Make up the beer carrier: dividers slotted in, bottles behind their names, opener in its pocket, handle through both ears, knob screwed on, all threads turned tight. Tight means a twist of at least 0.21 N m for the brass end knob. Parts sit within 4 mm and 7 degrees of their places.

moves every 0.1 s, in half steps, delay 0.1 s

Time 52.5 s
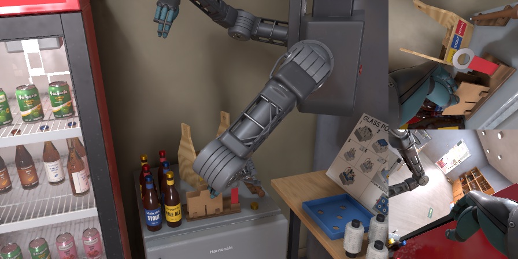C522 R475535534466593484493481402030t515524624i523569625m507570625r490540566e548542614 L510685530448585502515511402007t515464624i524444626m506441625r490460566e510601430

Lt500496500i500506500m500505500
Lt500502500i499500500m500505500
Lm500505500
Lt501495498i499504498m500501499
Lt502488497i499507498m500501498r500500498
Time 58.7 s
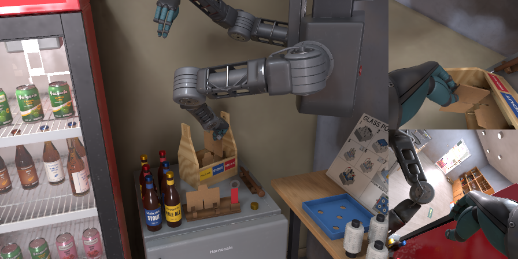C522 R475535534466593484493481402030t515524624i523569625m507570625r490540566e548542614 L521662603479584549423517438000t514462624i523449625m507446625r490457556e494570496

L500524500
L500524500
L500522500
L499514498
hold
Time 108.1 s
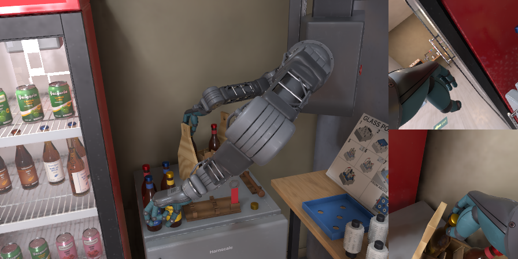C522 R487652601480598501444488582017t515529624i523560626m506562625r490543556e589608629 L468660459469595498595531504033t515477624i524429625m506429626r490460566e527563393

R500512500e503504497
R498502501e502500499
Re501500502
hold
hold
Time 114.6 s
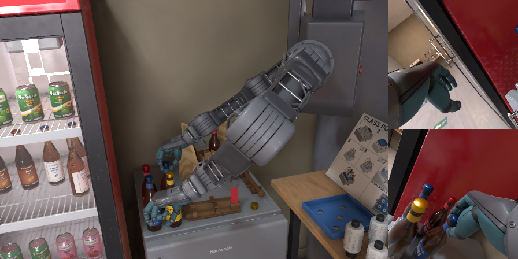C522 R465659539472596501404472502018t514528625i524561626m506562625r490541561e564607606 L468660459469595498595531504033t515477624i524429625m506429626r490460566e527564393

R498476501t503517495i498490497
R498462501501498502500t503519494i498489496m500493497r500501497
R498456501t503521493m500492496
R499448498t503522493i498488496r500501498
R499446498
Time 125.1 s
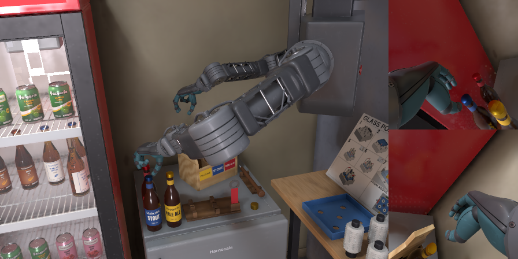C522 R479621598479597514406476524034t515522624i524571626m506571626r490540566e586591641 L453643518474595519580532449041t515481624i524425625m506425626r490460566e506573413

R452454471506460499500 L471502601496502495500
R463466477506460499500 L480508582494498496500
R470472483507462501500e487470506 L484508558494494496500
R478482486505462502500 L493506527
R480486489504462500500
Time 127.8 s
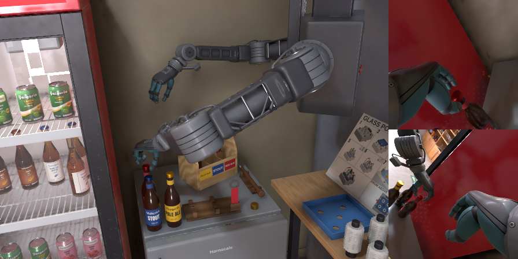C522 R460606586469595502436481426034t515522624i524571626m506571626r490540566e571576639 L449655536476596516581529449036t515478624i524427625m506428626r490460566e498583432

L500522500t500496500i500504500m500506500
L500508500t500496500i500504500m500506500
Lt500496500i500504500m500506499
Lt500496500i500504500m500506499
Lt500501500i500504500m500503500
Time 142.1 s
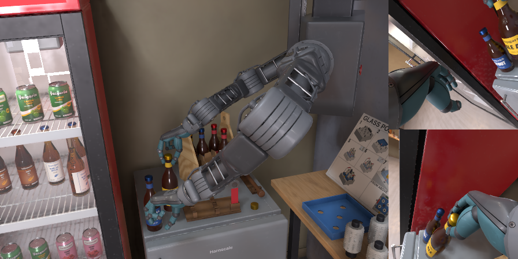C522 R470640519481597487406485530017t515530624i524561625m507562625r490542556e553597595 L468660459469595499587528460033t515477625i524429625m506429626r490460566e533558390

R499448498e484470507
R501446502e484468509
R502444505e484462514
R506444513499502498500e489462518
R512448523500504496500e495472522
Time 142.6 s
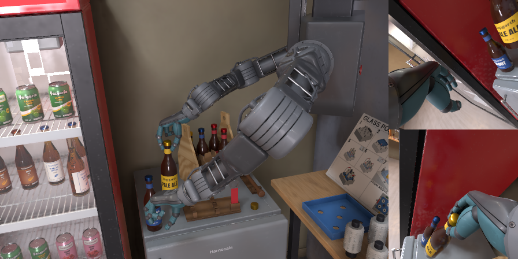C522 R471626520481597487406486530017t515530624i524561625m507562625r490543555e548587599 L468660459469595499587528460033t515477625i524429625m506429626r490460566e534558390

R521452537499508494500e503480531
R534460551500510491500e510488542
R542468564500512489500e517490552
R550478576499514487500e527498560
R555486587498516486500e536502565
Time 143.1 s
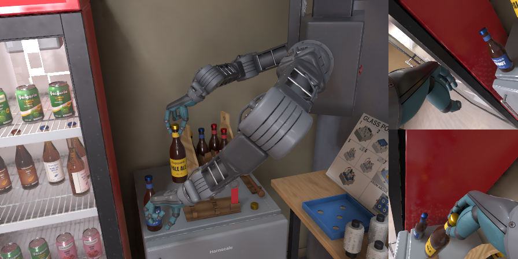C522 R480617534488598487408494539017t515530624i524561625m507562625r490543555e552584611 L468660459469595499587528460033t515477625i524429625m506429626r490460566e534558390

R559494592500518485500e541504567
R561498596500518485500e546502567
R561502596500518485500e552502567
R555502598501518487500e557500564
R548506597502518490500e561498562
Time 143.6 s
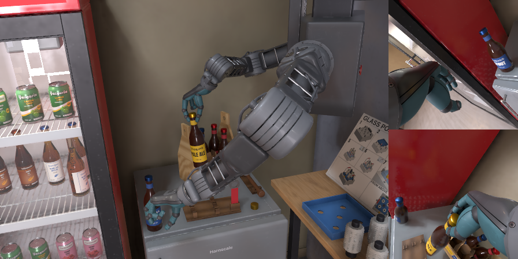C522 R495617556497599488415504552017t515530624i524561625m507562625r490543555e562585625 L468660459469595499587528460033t515477625i524429625m506429626r490460566e534558390

R536508595503516497500e561496558
R526510591505514502500e561496554
R514510584508512507500e555492543
R502510572508510512500
R494510555506508513500
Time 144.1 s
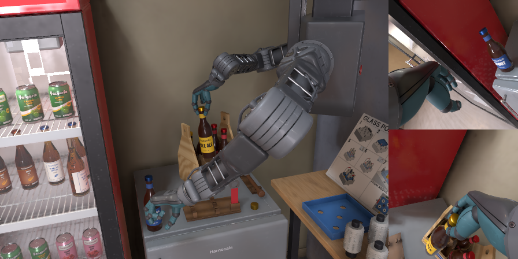C522 R502620581493599493423499563017t515530624i524561625m507562625r490543555e580584642 L468660459469595499587528460033t515477625i524429625m506429626r490460566e534558390

R490508537506504513500
R491504524506502508500
R492500512502502505500t503521493
R494498507502502504500
hold
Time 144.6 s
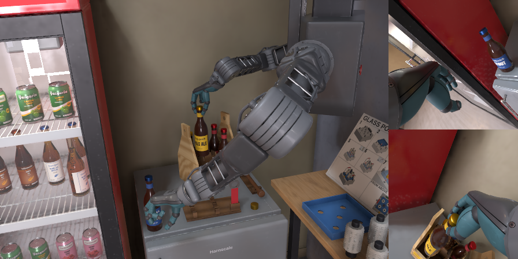C522 R500622587485599496425491565017t516530624i524561625m507562625r490543555e584584644 L468660459469595499587528460033t515477625i524429625m506429626r490460566e533558390

hold
hold
hold
hold
hold
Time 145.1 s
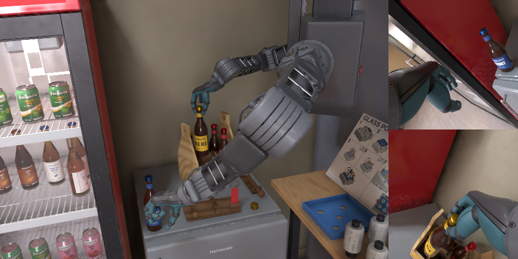C522 R500622587485599497425491565017t516530624i524561625m507562625r490543555e584584644 L468660459469595499587528460033t515477625i524429625m506429626r490460566e533558390

R498498501
R497502499
R496508500499500503500
R493516499
R493526499499500503500
R493534499499500503500
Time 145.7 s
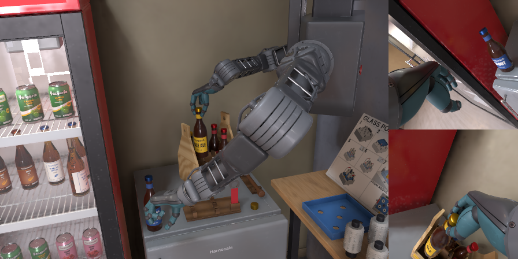C522 R499624587484599496425490565017t516530624i524561625m507562625r490543555e584585643 L468660459469595499587528460033t515477625i524429625m506429626r490460566e533558390

R495546498500500504500e507514497
R496556500499500503500e506516495
R497564499e508522494
R497568499e509526491
R499568498e508524490
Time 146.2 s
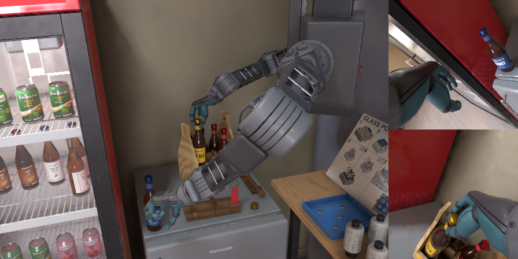C522 R497640587482598495425490565017t516530624i524561625m507562625r490543555e586592641 L468660459469595499587528460033t515477625i524429625m506429626r490460566e534558390

R500562500e507520490
R501550502e506516493
R501538502e504514494
R498522501e503508497
R498512501e502504499
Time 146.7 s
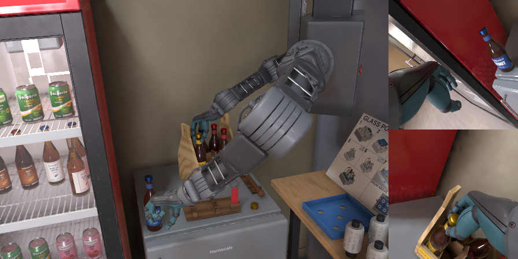C522 R497654587482598495425490565017t516530624i524561625m507562625r490543555e587596639 L468660459469595499587528460033t515477625i524429625m506429626r490460566e533558390

hold
hold
hold
hold
R500496500
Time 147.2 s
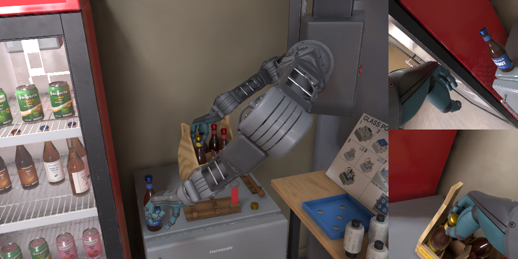C522 R497655587482598495425489565017t516530624i524561625m507562625r490543555e587596639 L468660459469595499587528460033t515477625i524429625m506429626r490460566e533558390

R500498500
R499500498
R499502498
hold
R498502501t502516495i499492498m499492497
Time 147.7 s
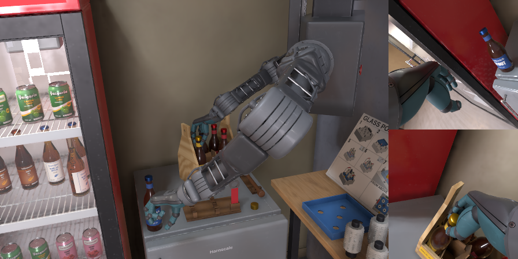C522 R497656587482598495425489565017t516530624i524561625m507562625r490543555e587597638 L468660459469595499587528460033t515477625i524429625m506429626r490460566e533558390

R498504501t501506499i500497499m500497499
Rt500499500i500501500m500501500
R501502502t500497500i499503500m500503500
Rt500495500i500505500m500505500
Rt500493500i500509500m500509500r500498505
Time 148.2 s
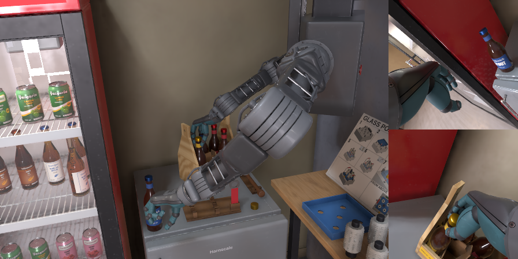C522 R497657587482598495425489565022t516526625i524563625m506564625r490543555e587597638 L468660459469595499587528460033t515477625i524429625m506429626r490460566e533558390

R500502500t500495500i500507500m500506500r500497506
Rt499499500r500498507
Rr500500506
R500496500
R500476500
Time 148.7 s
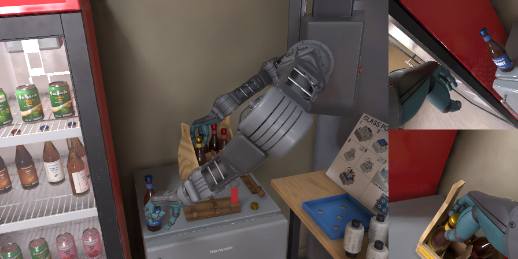C522 R497657587482598495425489565034t515522625i524571625m506571625r490540564e587597638 L468660459469595499587528460033t515477625i524429625m506429626r490460566e533558390

R502454499t500496500i500504500m500504500r500500501
R505438496499500503500e500478515
R513434490495498504500e506476517
R539438474486498508500e528484523
R558446454478496514500e543496522
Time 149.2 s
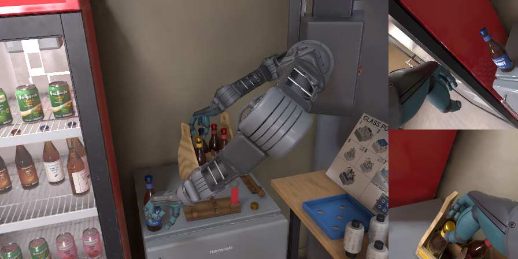C522 R499643585480598493425489565041t515519625i524575626m506575625r490540566e589592642 L468660459469595499587528460033t515477625i524429625m506429626r490460566e533558390

R545462429481488515500e523506507
R511474412489478514500e488512488
R466492406500470511500e450516468
R436508411510466507500e427514454
R418514416515466504500e416508446
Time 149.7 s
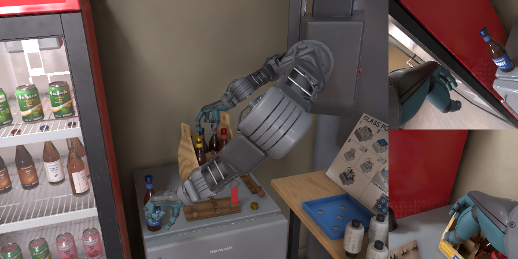C522 R501637564472594479416486552041t515519625i524575626m506575625r490540566e584595637 L468660459469595499587528460033t515477625i524429625m506429626r490460566e533559390

R417514417515466504500e418500440
R418516416518466505500e422496439
R418516416518466505500e427492434
R418516416515466504500e429488431
R419514418515466504500e435484428
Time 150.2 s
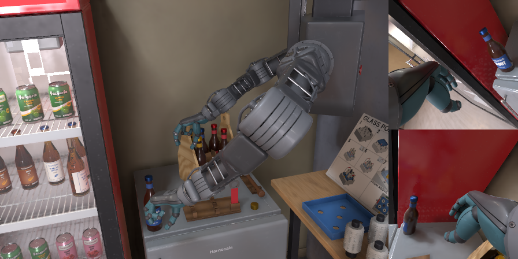C522 R480641542474595485405477522041t515519625i524575626m506575625r490540566e563594621 L468660459469595499587528460033t515477625i524429625m506429626r490460566e533558390

R419516418515466504500e437484423
R418516416515466504500e441480417
R420516420515468504500e447478412
R425512426515470504500e459488409
R440510439513474505500e476502421
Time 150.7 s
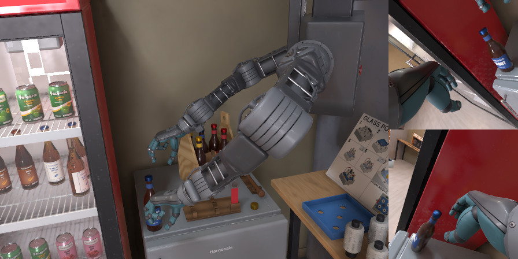C522 R461644523474596490404474492041t515519625i524575626m506575625r490540566e551590603 L468660459469595499587528460033t515477625i524429625m506429626r490460566e533558390

R458510455508482503500
R478506479503490503500
hold
R499500503500500500500
hold
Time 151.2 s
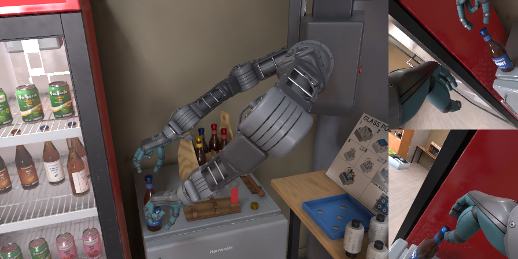C522 R452646514473596493407472476041t515519625i524575626m506575625r490540566e547589590 L468660459469595499587528460033t515477625i524429625m506429626r490460566e534559390

hold
R499518503
R497536503503500501500
R498548501
R500548500t500507500i500494500m500495500
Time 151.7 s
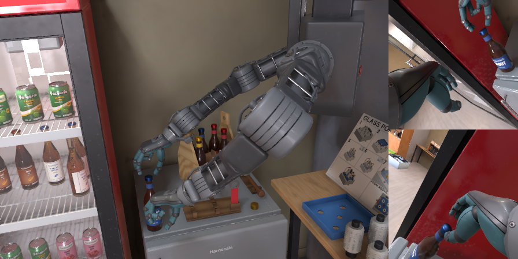C522 R451651514473596494407472476041t515519625i524575626m506575625r490540566e548592588 L468660459469595499587528460033t515477625i524429625m506429626r490460566e534559390

R501544502
R501536502t500507500i500494500m500495500
R499520498t500506500i500494500m500495500
Rt500506500i500494500m500495500
R500502500t500500499i500494500m500495500
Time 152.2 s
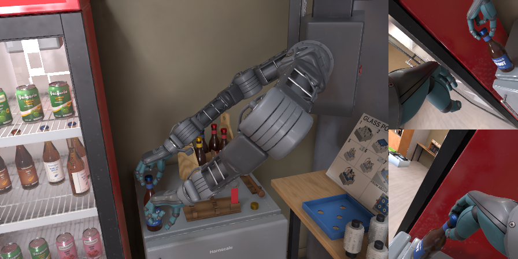C522 R451659514473596494407472476025t515527625i524566626m506568625r490540566e549595585 L468660459469595499587528460033t515477625i524429625m506429626r490460566e534559390

Ri500494500m500495500
Ri499499500m500495500
Rm500495500
Rt501500500m500494499
Rt501505499i500495499m500498499
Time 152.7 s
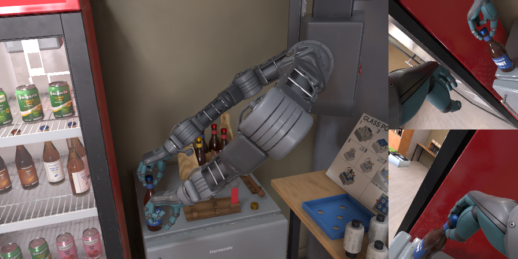C522 R451659514473596494407472476022t514525624i523563626m506561626r490540566e549595585 L468660459469595499587528460033t515477625i524429625m506429626r490460566e534559390

R500500500t502514497i499491497m500496497r500500498
Rt502521495i499489497m499492496r500500497
Rt502517496i499492498m499493497
R500496500t501513497i499493498m499494497r500500497
R500490500r500500497
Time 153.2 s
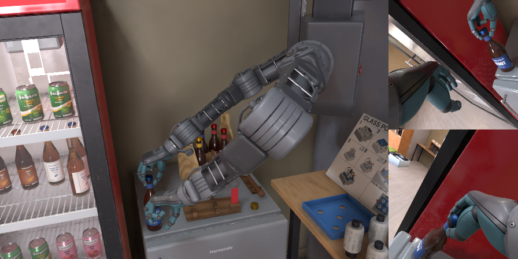C522 R451659514473596495407473476018t515527624i524560626m506561625r490540563e549595585 L468660459469595499587528460033t515477625i524429625m506429626r490460566e534559390

R503482503498502501500
R506470508498504501500t502515496i498492497m500493497r500500497
R514458518498506501500t502517495i498491497
R526446528500510500500t502519494m500492497r500501497
R539442542499514498500i498491497
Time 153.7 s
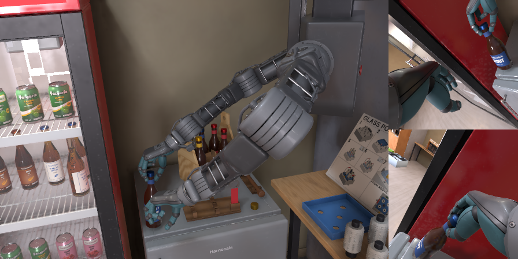C522 R454653517473596494406472480018t515527624i524560625m506560625r490541559e550595593 L468660459469595499587528460033t515477625i524429625m506429626r490460566e534559390

R547440551497518497500t502521494i498489496m500490496
R554442561497520497500t501521494i498488496r500501499
R560442565497522497500e531494574
R564444570496524495500e532492571
R565444572496524495500e535492568
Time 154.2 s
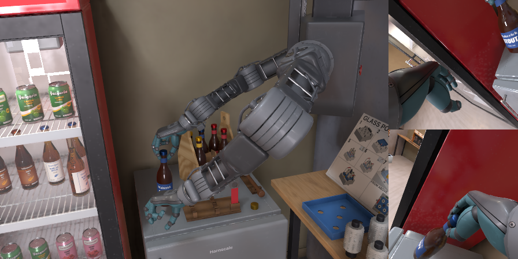C522 R468639531474596496404474497018t514526624i524559625m506559625r490542556e557594612 L468660459469595499587528460033t515477625i524429625m506429626r490460566e533558390

R565444572497524497500e536492565
R565444572497526497500e538490560
R565444572496526495500e538488555
R565444572496524495500e540486554
R565444572496524495500e541484552
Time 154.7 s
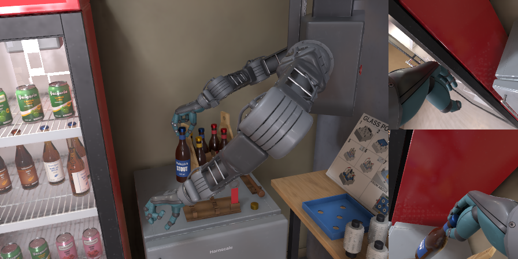C522 R485625550476597498405477520018t514526624i524558625m506559625r490542556e568592628 L468660459469595499587528460033t515477625i524429625m506429626r490460566e533558390

R565444572496524495500e542484549
R565446572497526497500e543482547
R565448572496526495500e544480544
R563452572498526495500e545480541
R558460575499526494500t503522493i498490497m499492497r500501499e543480538
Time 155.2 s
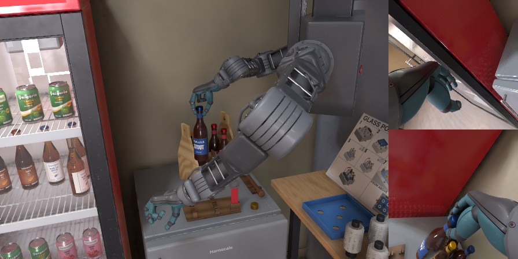C522 R503611569478598498411481542018t514526624i524558625m506559625r490542556e580587640 L468660459469595499587528460033t515477625i524429625m506429626r490460566e533558390

R551476574501526493500e543484533
R538490571502526495500e541488528
R525512565504522494500e540494521
R513530558506518495500e533498516
R502544548508514494500e524504509
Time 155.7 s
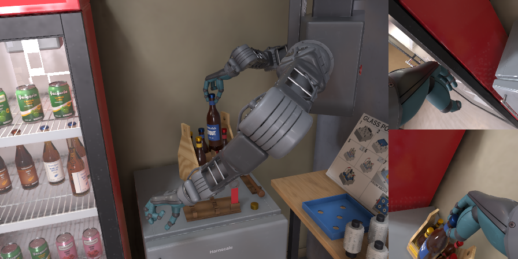C522 R514610587483598504421484559017t514527624i523559626m505559625r490543555e591585647 L468660459469595499587528460033t515477625i524429625m506429626r490460566e533558390

R495546537507510497500e517508503
R492542526505506498500e511508500
R490532518506502499500e506506499
R492520510e502504499
R495508504e500502500
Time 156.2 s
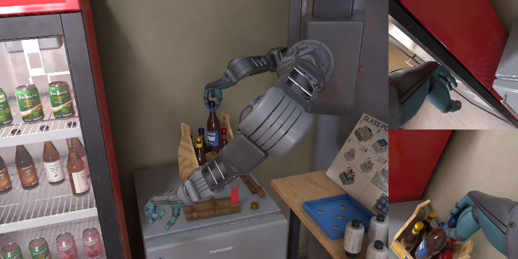C522 R512620595486598511425482563017t514527624i523559626m505559625r490543555e594586647 L468660459469595499587528460033t515477625i524429625m506429626r490460566e533558390

R499502503
hold
hold
hold
R498498501
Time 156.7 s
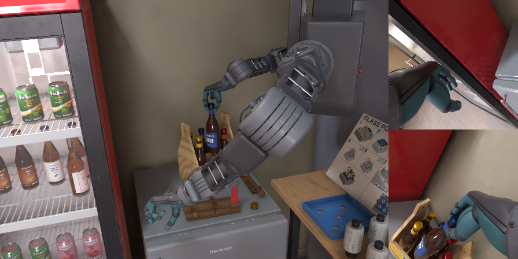C522 R512622596486598512425482563017t514527624i523559626m505559626r490543555e594587647 L468660459469595499587528460033t515477625i524429625m506429626r490460566e534558390

R498502501503500501500
R498508501
R499516503503500503500
R497526503502500505500
R497536503502500505500
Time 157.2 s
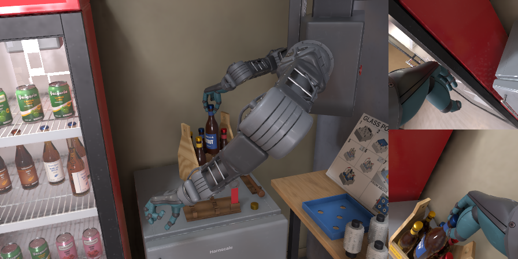C522 R511625596484598514425479563017t514527624i523559626m505559626r490543555e595588646 L468660459469595499587528460033t515477625i524429625m506429626r490460566e534559390

R497546503503500503500
R499556503e506516493
R500564500501500502500e505516491
R500568500e507520490
R500566500e506522489
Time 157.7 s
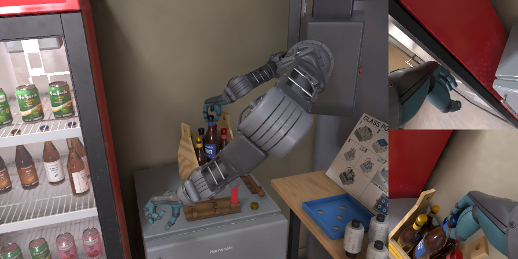C522 R511640597482597515426476562017t514527624i523559626m505559626r490543555e597593645 L468660459469595499587528460033t515477625i524429625m506429626r490460566e534558390

R500560500e504520489
R500548500e502514490
R500538500
R500522500
R500512500
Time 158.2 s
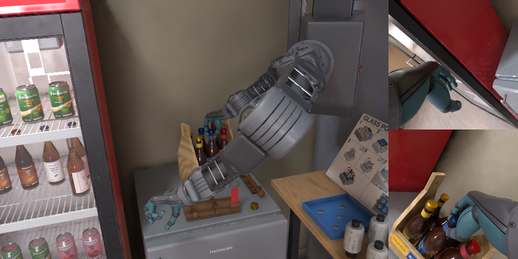C522 R511654597482597515426476562017t514527624i523559626m505559626r490543555e598597642 L468660459469595499587528460033t515477625i524429625m506429626r490460566e533558390

Ri498489495
hold
hold
hold
hold
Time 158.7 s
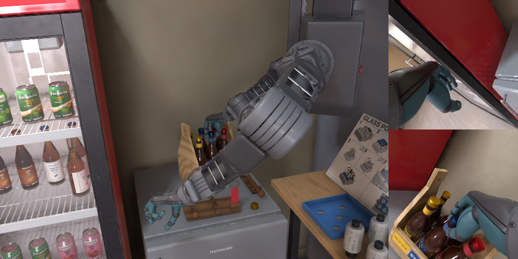C522 R511655597482597515425476562017t514527624i523559625m505559626r490543555e598597642 L468660459469595499587528460033t515477625i524429625m506429626r490460566e533558390

R499496503
hold
hold
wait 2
R502500499
R502506499t502516495i499492497m500494497
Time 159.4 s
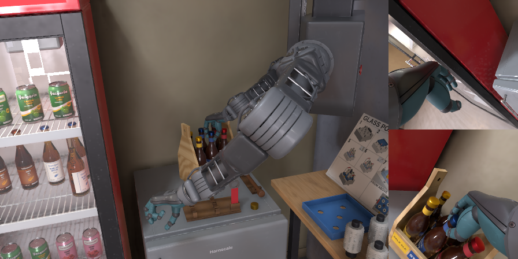C522 R511655597482597515426476562017t514527624i523559625m505559626r490543555e598597642 L468660459469595499587528460033t515477625i524429625m506429626r490460566e533558390

R502508499t501506499i500497499m500498499
R500504500t500499500i500501500m500501500
Rt500497500i499503500m500503500
R502502499t500495500i500505500m500505500
Rt500493500i500511500m500512500r500498504
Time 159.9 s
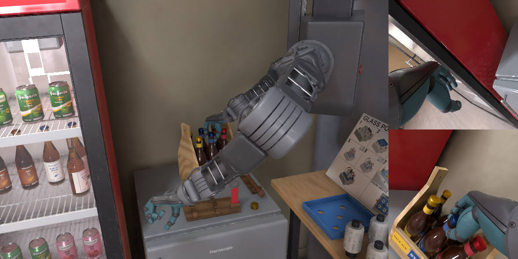C522 R511656597481597515426476562022t514525624i524561626m505561626r490543555e598598642 L468660459469595499587528460033t515477625i524429625m506429626r490460566e533558390

Rt501498500i500511500m500509500r500497506
Rt501501500i500509499m501505499r500498508
Ri500501500
Ri500498500r500500504
hold
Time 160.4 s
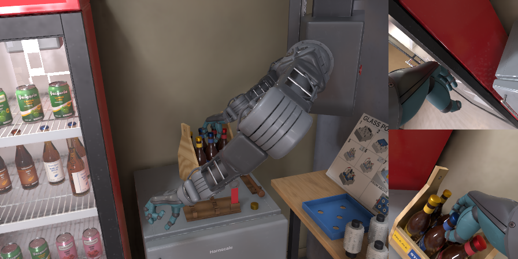C522 R511657597482597515426476562035t515522624i524573625m506571625r490540564e598598642 L468660459469595499587528460033t515477625i524429625m506429626r490460566e533558390

Rr500500502
R500502500
hold
hold
hold
R500482500
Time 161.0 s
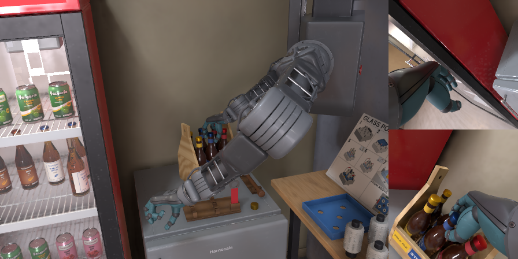C522 R511657597482597515426476562034t515522624i524571625m506571625r490540566e598598642 L468660459469595499587528460033t515477625i524429625m506429626r490460566e533558390

R500464500
R500456500
R502456499e493482508
R500458500
R498462501
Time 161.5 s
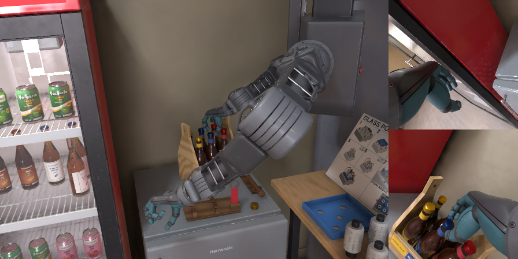C522 R511646597481597515426476562034t515522624i524571625m506571625r490540566e598594644 L468660459469595499587528460033t515477625i524429625m506429626r490460566e533558390

R500478500
hold
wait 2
Ri500501500m500499500
Rt500492501i499510502m499491496
Rt500480502i496522502m498479480
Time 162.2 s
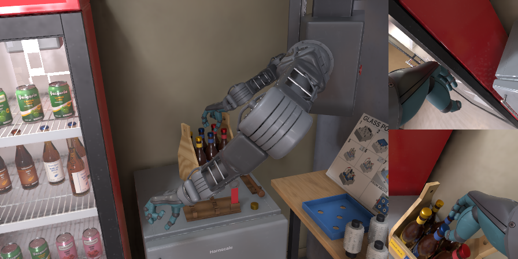C522 R511644597482597515426476562034t515522624i524572625m506570625r490540566e597594644 L468660459469595499587528460033t515477625i524429625m506429626r490460566e533558390

Rt500472500i494528499m499474461
Rt500474497i494523496m501483461
Ri495513497
Rm501499490
Rm501500495
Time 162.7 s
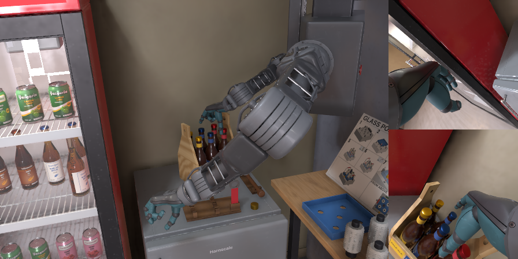C522 R511644597482597515426476562071t515489623i516606624m506543579r490540566e597594644 L468660459469595499587528460033t515477625i524429625m506429626r490460566e533558390

Rm500501495
R502500490498496501500t501516501i500489501
R508502474496490500500t500517501i500488501m500500499
R517504455490482498500t500514501i500487501
R524506441484476498500t500512500i500488500
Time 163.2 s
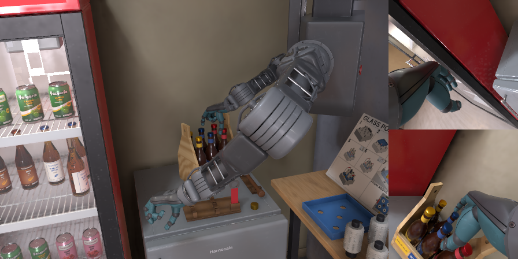C522 R513644591481598511421478558049t515504624i515592625m506544575r490540566e598594644 L468660459469595499587528460033t515477625i524429625m506429626r490460566e533558390

R526508431482472499500t500507500i500489500
R527512429479468498500t500506500i500496500e515498504
R523514430479468498500t500501500i500499500e514496507
R520518438479470498500t500506500i500494500m500500499r500500499e515498504
R519524441479470496500t500501500i500498500r500499500e515500504
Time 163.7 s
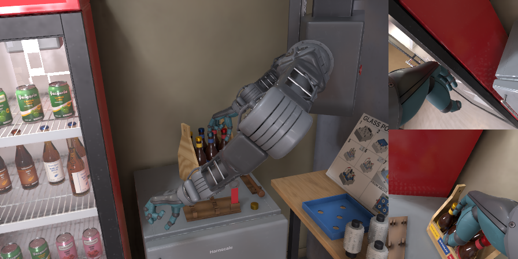C522 R519647573483598489408488537035t515512624i515582626m506543574r490540566e602594645 L468660459469595499587528460033t515477625i524429625m506429626r490460566e533558390

R517530444477470497500t500507499i500493499m500500499r500500499e513500505
R514534448477470497500t500498500i500502500m500500501r500500501e512502503
R513536450476470495500m500500501
R511536451476470495500
R512536453477470497500
